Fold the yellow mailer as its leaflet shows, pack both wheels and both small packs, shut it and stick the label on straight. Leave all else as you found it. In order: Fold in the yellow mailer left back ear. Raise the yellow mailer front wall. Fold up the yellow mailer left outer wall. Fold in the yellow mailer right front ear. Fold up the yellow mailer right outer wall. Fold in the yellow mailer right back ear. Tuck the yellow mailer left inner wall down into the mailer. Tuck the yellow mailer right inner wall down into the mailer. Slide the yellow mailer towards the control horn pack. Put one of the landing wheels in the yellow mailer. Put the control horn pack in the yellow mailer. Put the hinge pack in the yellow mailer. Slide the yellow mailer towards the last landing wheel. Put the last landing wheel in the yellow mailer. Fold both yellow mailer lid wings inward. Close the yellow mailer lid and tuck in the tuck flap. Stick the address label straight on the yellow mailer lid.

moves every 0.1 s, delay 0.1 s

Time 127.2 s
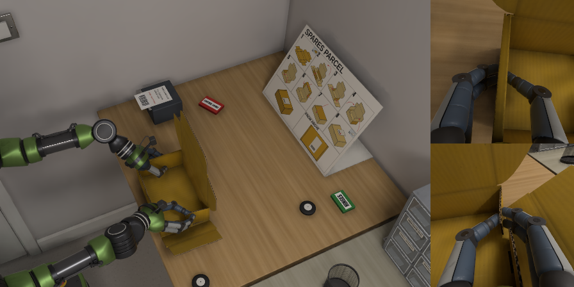C551 R479829447586543527530500405000t500491645i512506646m488506646e368786367 L457835498560575526539500408004t500509642i512488646m488488645e335786473

Lt500486493i500517492m500516492
Lt500487494i500516493
L500500500500501499500t500491496i500513494m500513494
L500502500502501495500t500494498i500511495m500511495
L500505500504500491500t500496499i500510496m500509496
L500507500505500488500t500497499i500509496m500508496
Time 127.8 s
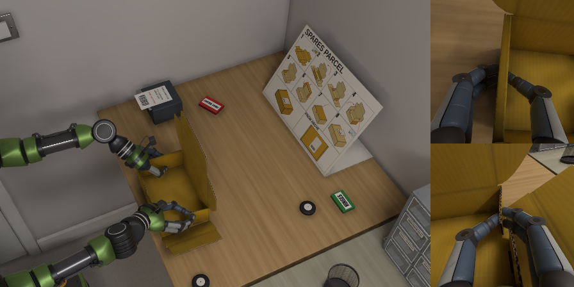C551 R479829448586543527530500405000t500491645i512506646m488506646e368786367 L457835498562574526538500408004t500509642i512488646m488488645e335786473

L500509500505500488500
L500510500504500491500t500493498i500511496m500510496
L500511500t500491496m500509497
Lt500490496
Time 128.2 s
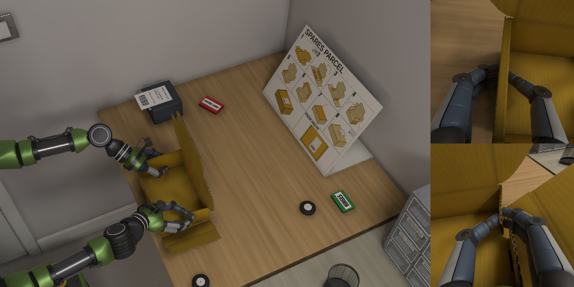C551 R478829447587541527530501405000t500491645i512506646m488505646e368786367 L457835498568567529539500408005t500510643i512488645m488488645e332786472

hold
Lt500491496
hold
L500512499503501493500
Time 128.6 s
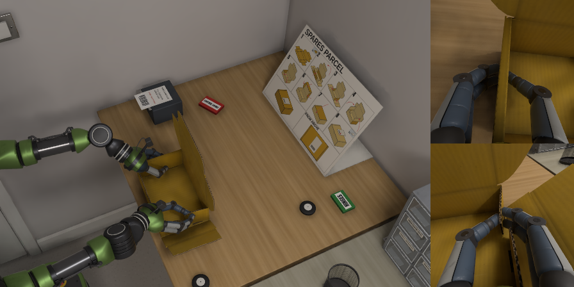C551 R479829447587542527530501405000t500491645i512506646m488505646e368786367 L457835498567568529539500408004t500510643i512489646m488488645e332786472

L500513499
L500514499503501492500
hold
hold
Li500509496
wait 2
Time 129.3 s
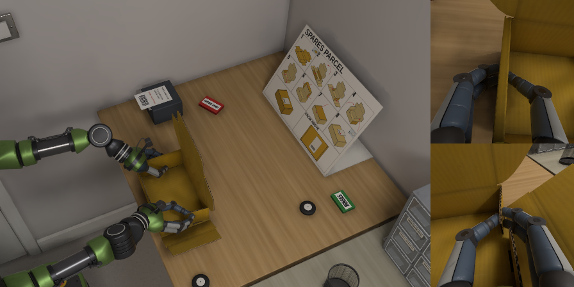C551 R478829447587541527530501405000t500491645i512506646m488505646e368786367 L457835498568568529539500408004t500510643i512489646m488488645e332786472

L500516499m500508498
L501517499
hold
hold
L500518499
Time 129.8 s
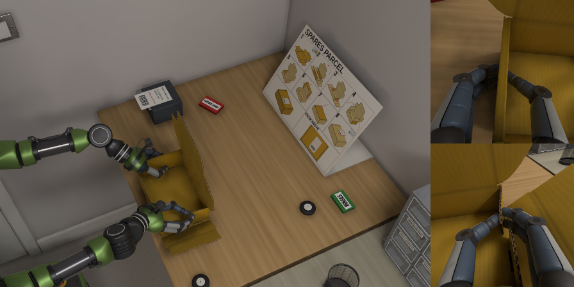C551 R478829447587541527530501405000t500491645i512506646m488505646e368786367 L457835498568567529538502408004t500510643i512489646m488489645e332786472

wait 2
L501516498499499494500t500493498i500507498m500505498
L501514498498499496500t500498499i500502499m500502499
L501512497497499498500t500501500i500499500m500499500
L501510497498500498500t500502500i500498500m500498500
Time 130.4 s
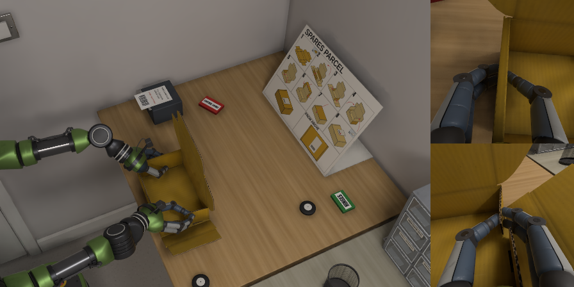C551 R479829447587541527530501405000t500491645i512506646m488506646e368786367 L457835499567568529539502408005t500511643i512488646m488489645e332786472

L501506496500501499500t500503500i500497500m500497500
L500504497500501500500t500504500i500496500m500497500
L500502497500500501500t500503500m500497500
L500500497500500502500t500501500
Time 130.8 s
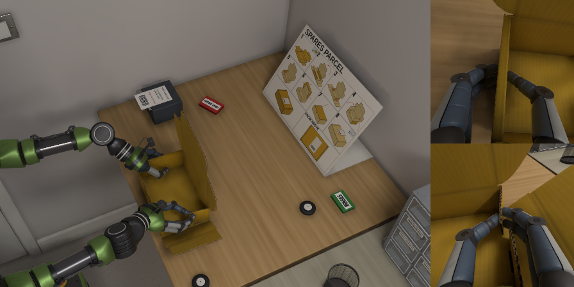C551 R479829448586543527530500405000t500491645i512506646m488506646e368786367 L457836498565572526538499408012t500514643i512485646m488485646e334786473

L500498497499499503500
R498503502 L500497497499500504500
L500497498m500501500
Li500502499m500502499
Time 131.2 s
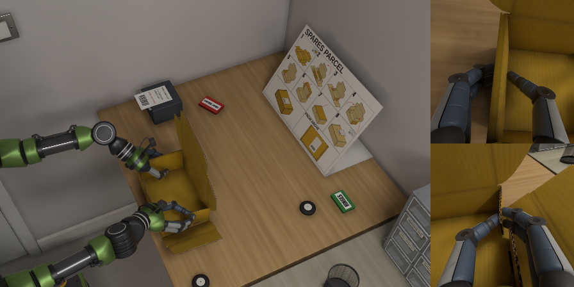C551 R479829448586543527530500405000t500491645i512506646m488506646e368786367 L457835497562574526539500408017t500516643i512482646m488482646e334786473

Lm500503499
Li500503499m500504499
Li500504499
Lt500498499m500505498
L500499500t500494498i500508497m500508497
Lt500483493i500516494m500516494
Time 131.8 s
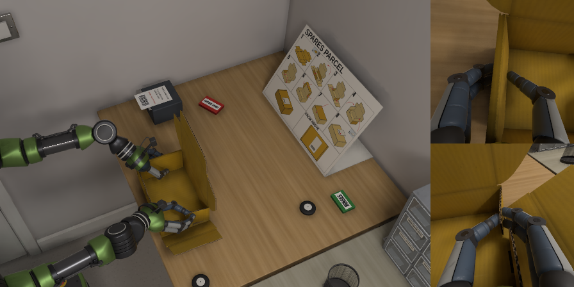C551 R479829448586543527530500405000t500491645i512506646m488506646e368786367 L457835497561575525538500408017t500516643i512481646m488481646e335786473

Lt500476487i500523490m500523490
Lt500481489
L499499499t500485492i500523490m500523490
hold
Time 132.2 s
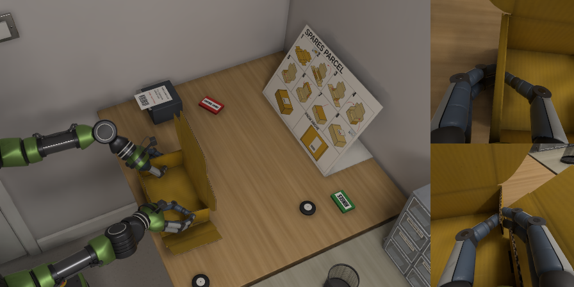C551 R479829448586543527530500405000t500491645i512506646m488505646e368786367 L457835498561575526539500408003t500506640i512486645m488486645e335786473

L499499499
hold
L500499500
hold
L500499500
L499499500
L499499501
hold
Lt500486493i500519491m500520491
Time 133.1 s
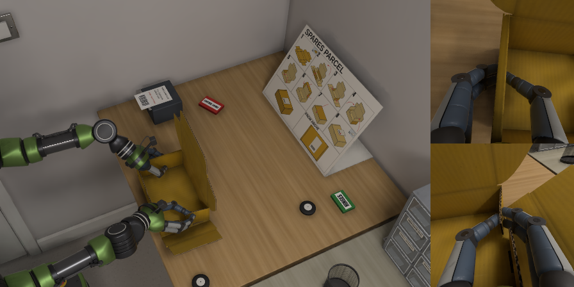C551 R479829448586543527530500405000t500491645i512506646m488506646e368786367 L457835498561575525538500408003t500507641i512487645m488487645e335786473

L500499501t500491497i500515494m500515494
Lt500492497i500514494m500514494
Lt500491496
Lt500489495i500515493m500515493
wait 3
R498502501500500498500 Lt500490496i500514494m500514494
R499502500500501499500t500514493m500488494 Lt500493498i500512495m500512495
R499501500500501501500 L501500501500501500500t500495499i500510496m500511496
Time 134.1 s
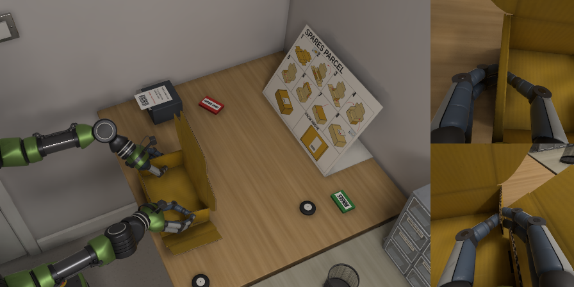C551 R479830448586543527530500405000t500491645i512506646m488506646e368786367 L457835498561575525538500408004t500508642i512488645m488487645e335786473

R499501499500501502500t500513494i500488494 Lt500496499i500509496m500509496
R499500498499501503500m500489495 L501500500t500496499i500508497m500508497
R499500498499501503500 Li500507497m500507497
R499500498i500489495 L500502499502500496500t500496499
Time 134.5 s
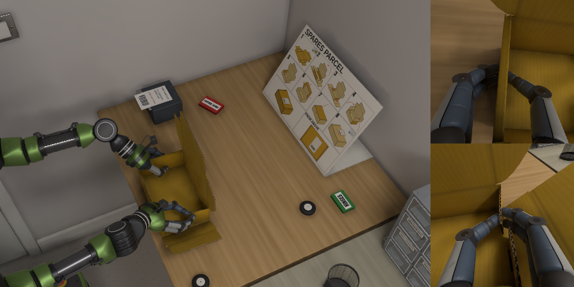C551 R479830447585547525528500404000t500491645i512506646m488506646e368786367 L458835499561575525538500407005t500510643i512488645m488488645e336786473

L500505499503500492500i500506497
L500508499505500488500t500497499i500506498m500506497
L500509499505500487500t500495498i500507497m500507497
L499510499t500494497i500508497m500508497
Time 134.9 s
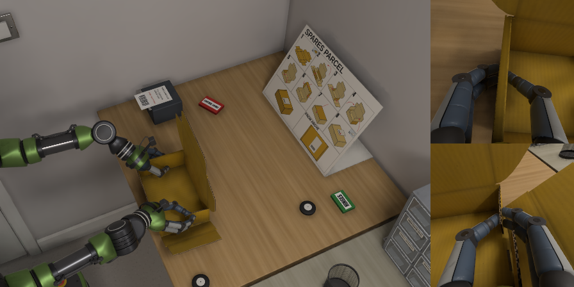C551 R479830447585547525528500404000t500491645i512506646m488506646e368786367 L458835499566570527538500407005t500510643i512488645m488488645e334786473

Lt500491496
hold
Li500508497
hold
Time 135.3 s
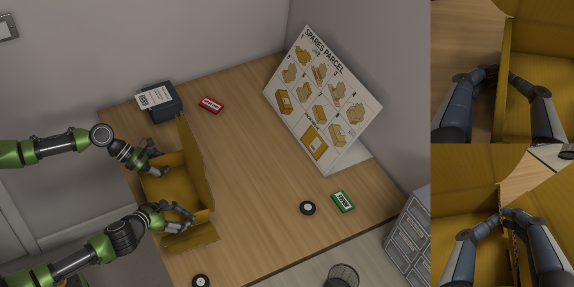C551 R479829446585547525528500404000t500491645i512505646m488506646e368786367 L458835499568568528538500408005t500510643i512488645m488488645e333786472

L499510499502501493500
hold
hold
hold
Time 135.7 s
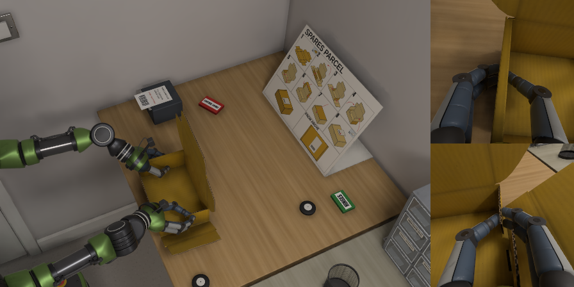C551 R479829446585547525528500404000t500491645i512506646m488506646e368786367 L458835499567568528539500408005t500510643i512489645m488488645e333786472

R500500501497501509500t500507497i500495498m500494497 L502508499501503497500
R500499500496502516500t500501500i500499500m500499500 L505507500499504501500
R501497500494503522500t500498500i500501500m500502500 L505506500499504501500
R502496499493503524500t500497500i500502500m500503500 L505505500499503500500
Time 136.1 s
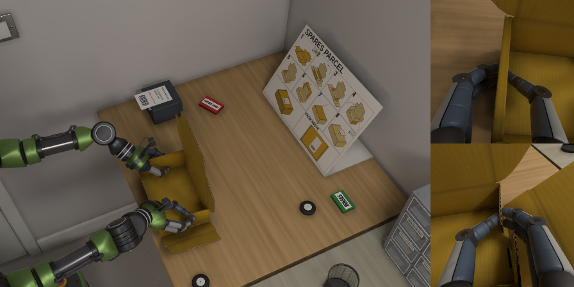C551 R479830447580555523527501404000t500490645i512507646m488507647e369786368 L459836499566571526537500407004t500510643i512489645m488488645e334786473

R503496500493502525500t500496500i500503500m500504500
R502493499493501524500t500492500i500509500m500509500
R497486498494500521500t500485500i500520500m500517500
R490476496495500517500t500478500i500528499m500523500
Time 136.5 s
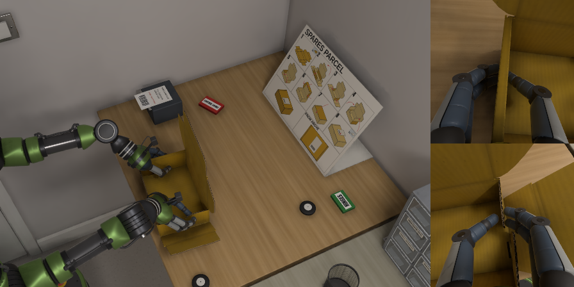C551 R479828446561578516525500403018t500481645i512516646m488516647e377786373 L460836499566571525535500406004t500510643i512489645m488488645e336786474

R482466490498499512500t500475500i500528500m500528499
R479459482500497509500t500483500i500518500m500519500
R482458467503493508500
R490461453505489509500t500497500
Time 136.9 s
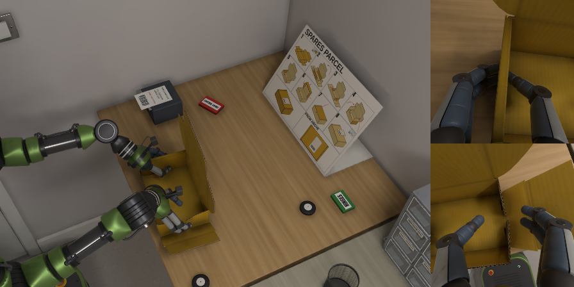C551 R473819443552584516526502404065t500458646i512541646m488540647e377786373 L460836499566571524535500406004t500510643i512489645m488488645e336786474

R500469441506487508500
R509477435506488507500
R518488434505491504500
R526496434503495501500
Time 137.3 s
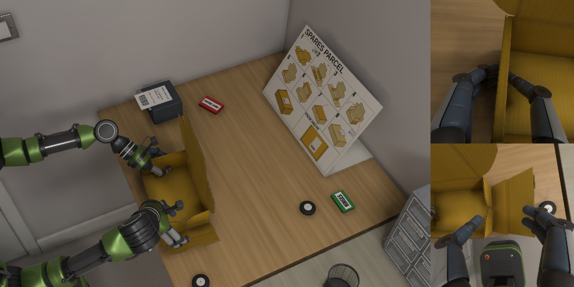C551 R473809426541587527538510408068t500457646i512542646m488542647e377786371 L460836499566571524535500406004t500510643i512489645m488488645e336786474

R531503435502498499500
R534508437
R533518446501499499500
R531529457501499501500
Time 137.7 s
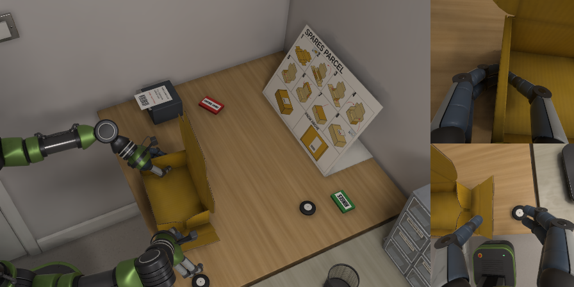C551 R484810403541586531541513410068t500457646i512542646m488542647e385785369 L460836499566571524535500406004t500510643i512489645m488488645e336786474

R525539476502498502500
R519543491502498504500
R511533500
R505519502
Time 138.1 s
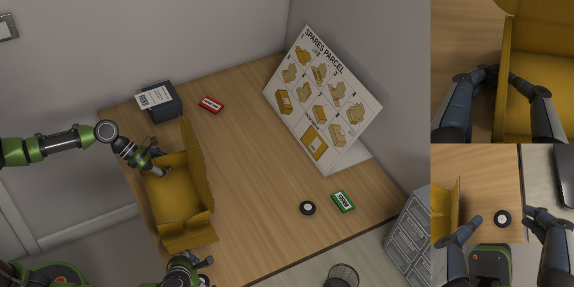C551 R491822397537586534543517411068t500457646i512542646m488542647e391784368 L460836499566571525535500406004t500510643i512489645m488488645e336786474

hold
hold
hold
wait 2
R500500500
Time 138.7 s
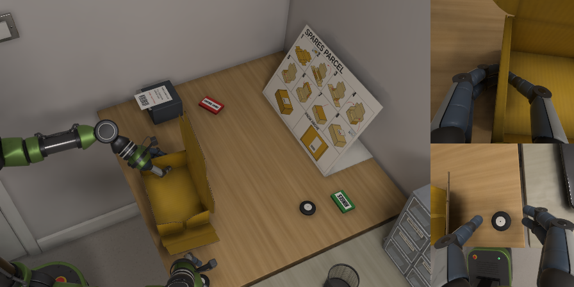C551 R491825398537587534543517411068t500457646i512542646m488542647e393784368 L460836499566571525535500406004t500510643i512489645m488488645e336786474

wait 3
R497493511503500501500
R493487521505499502500
R490482530507498503500
R489480532507498504500
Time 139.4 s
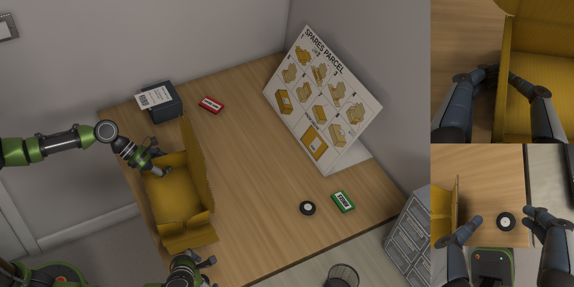C551 R491823401535586537543520412068t500457646i512542646m488542647e393784368 L460836499566571525535500406004t500510643i512489645m488488645e336786474

R489481533509497505500
R489482534511495506500
R490484535513493506500
R490486536514492507500
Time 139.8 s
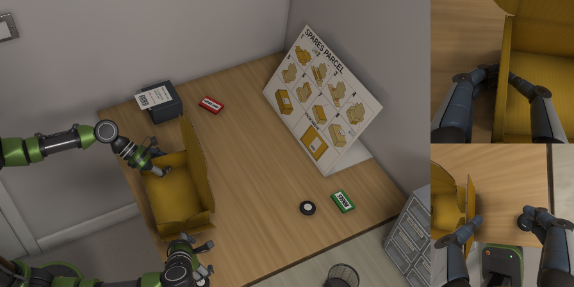C551 R487817412529584546545531416068t500457646i512543646m488542647e393784369 L460836499566571525535500406004t500510643i512489645m488488645e336786474

R491489536515492507500t500499500
R490493537516492507500
R490498537515492507500
R490501537514493506500
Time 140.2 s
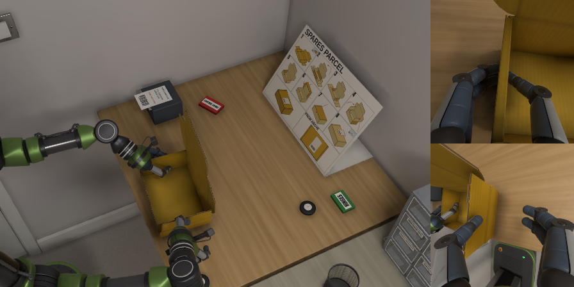C551 R484813424518577562549547426068t500457646i512543646m488542647e396783371 L460836499566571525535500406004t500510643i512489645m488488645e336786474

R490506537512494506500
R489509535510495505500
R492508526507497504500
hold
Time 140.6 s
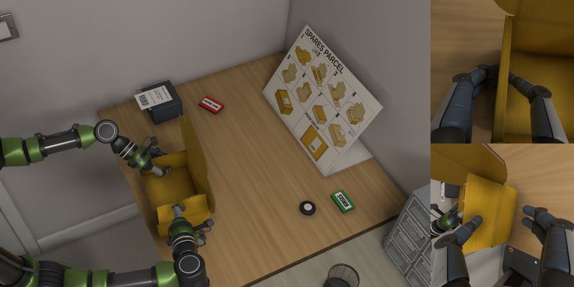C551 R481815436509569572550559437068t500457646i512543646m488542647e399782373 L460836499566571525535500406004t500510643i512489645m488488645e336786474

hold
R499500502
hold
hold
R496503505499500500500t500508500i500491500m500492500
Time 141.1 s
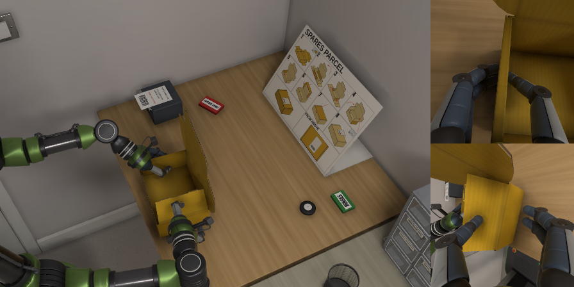C551 R480816438507567574549562439068t500457645i512543646m488542647e399782373 L460836499566571524535500406004t500510643i512489645m488488645e336786474

R492507509499500501500t500512500i500488500m500488500
R489510512499500502500t500512500i500488500m500488500
R488511513498500503500t500510500i500489500m500489500
R490511512497501502500t500504499i500497500m500496499
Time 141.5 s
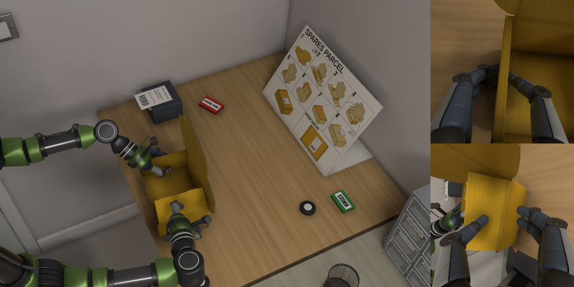C551 R478817440507567574548562439045t500469645i512531646m488531647e399782374 L460836499566571525535500406004t500510643i512489645m488488645e336786474

R492510511496501502500t500509498i500493499m500492498
R495509510494502501500t500515496i500489498m500489497
R497508509493502500500t500515496i500488497m500489497
R498508508491503498500t500513497i500490498m500491498
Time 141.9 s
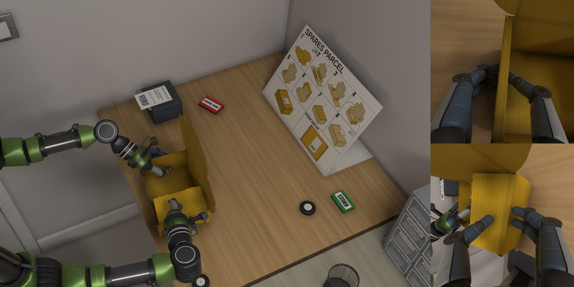C551 R476820444506571571546561435025t500479643i512522645m488521645e397782375 L460836499566571525535500406004t500510643i512489645m488488645e336786474

R498508508489505496500t500491504i500505502m500506503
R498510509485507494500t500487504i500507502m500508503
R498511510482509491500t500485505i500509503m500509503
R499509508481510488500t500490502
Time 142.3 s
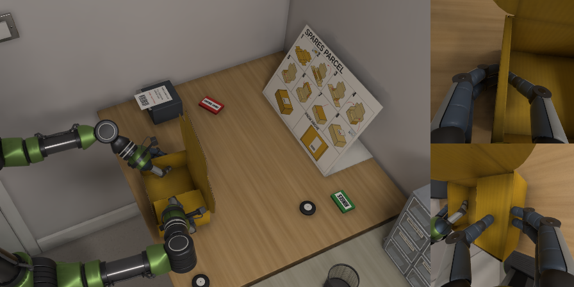C551 R476822446513579561545550426033t500474645i512525646m488525647e394783375 L460836499566571525535500406004t500510643i512488645m488488645e336785474

R499509506480510487500i500503501
R500510505481510485500i500501500
R500513504483510484500t500507498i500496499m500496499
R501516503486510481500t500510497i500493498m500494498
